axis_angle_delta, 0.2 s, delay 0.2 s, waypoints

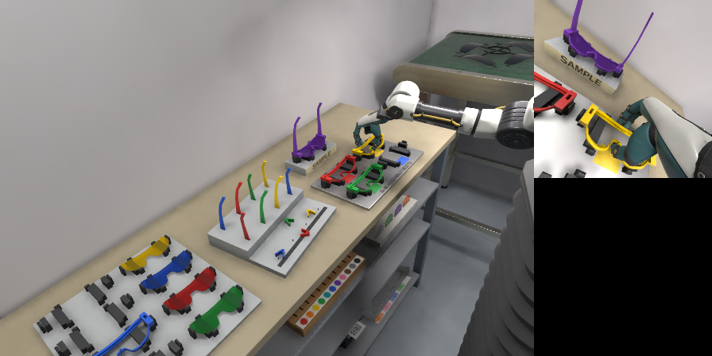R 514 -494 28, 1 2 -100, 94 -34 0, 34, tips 14 20 125, 24 68 126, 6 69 125, -10 43 56, -22 42 50. Base. Camera 337 662 697, 36 -74 -56, -92 -39 -9

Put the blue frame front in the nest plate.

position: 0.0 0.0 0.0; gripper: 5.3; thumb: 0.1 -0.7 0.0; index: 0.0 1.3 -0.1; middle: 0.0 1.2 0.0; ring: 0.0 -0.2 0.6; little: 0.1 -0.3 0.6
base: 0.0 0.0 0.0
